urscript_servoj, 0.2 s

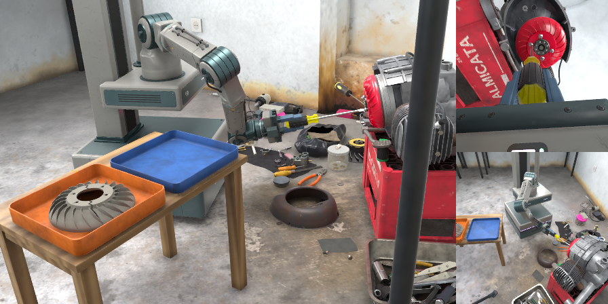R joints 42 94 25 116 -52 -100 -116, 558 -17 336, 97 13 18, -15 -24 96, 31. Torso joints 99. Base. Camera 745 -1589 952, -25 87 -42, 97 25 -6
servoj([0.7354, 1.6432, 0.4308, 2.0161, -0.9057, -1.7478, -2.0314])
rq_move(184)
set_torso([0.099])
set_base([0.000, 0.000, 0.0000])

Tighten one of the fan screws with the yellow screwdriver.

servoj([0.7322, 1.6446, 0.4342, 2.0105, -0.9027, -1.7455, -2.0298])
rq_move(206)
set_base([0.000, 0.000, -0.0003])
